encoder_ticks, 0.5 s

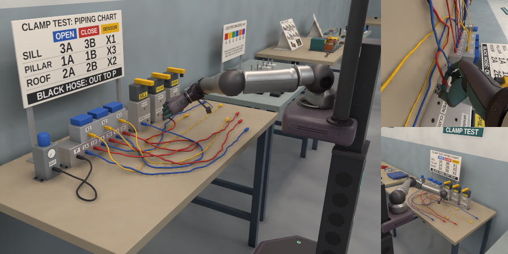R joints -42 90 -73 88 -32 -78 14, 706 91 49, 74 -7 -67, 8 100 -3, 3, tips 18 33 107, 19 58 108, 6 45 63, -10 43 56, -22 42 51. Torso joints 742. Base. Camera -214 1517 671, 45 -82 -37, -87 -49 2
1574,3076,1219,3049,1689,1160,2212,3,18,33,107,19,58,108,6,45,63,-10,43,56,-22,42,51,742,0,0,2048

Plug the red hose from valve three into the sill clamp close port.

1590,3109,1221,2924,1679,1203,2260,0,19,45,100,20,47,102,7,45,62,-10,43,55,-21,41,51,746,0,0,2048
